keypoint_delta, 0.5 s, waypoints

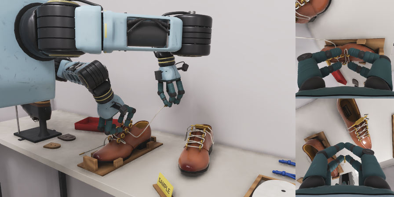R 85 183 905, 13 99 4, 53 -4 -85, 0, tips 19 -7 130, 19 7 130, -19 8 131, -19 -9 131. L -91 254 820, 31 86 41, -68 50 -53, 12, tips 19 14 109, 19 -14 109, -19 -14 109, -19 14 109. Base. Camera 396, 0 18 98, 100 2 0

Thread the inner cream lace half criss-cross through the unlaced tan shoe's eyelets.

R471533534455503483483504520t500502500i500497499m500496498r500504498 L510497497515497494497501499t500500500i500501499m500499500r500500500 B500500500
